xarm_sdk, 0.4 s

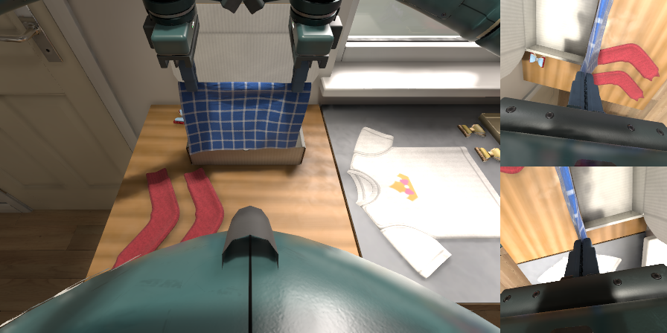R 499 -87 262, 10 0 -100, 100 0 10, 2. L 499 108 263, 11 -1 -99, -99 0 -11, 2. Base. Head 0 53. Camera 103 0 530, 60 0 -80, 0 -100 0
right.set_servo_cartesian([498.6, -87.4, 261.9, 174.4, -0.2, 90.0])
right.set_gripper_position(15)
left.set_servo_cartesian([499.3, 108.3, 262.8, -173.9, -0.4, -89.8])
left.set_gripper_position(14)
base.move(0.0, 0.0, 0.0)
head.move(0.0, 52.9)

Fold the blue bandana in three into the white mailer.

right.set_servo_cartesian([585.4, -88.4, 260.7, 171.2, -0.3, 90.0])
right.set_gripper_position(5)
left.set_servo_cartesian([585.5, 107.9, 262.4, -170.6, -0.4, -89.8])
left.set_gripper_position(0)
base.move(0.0, 0.2, 0.0)
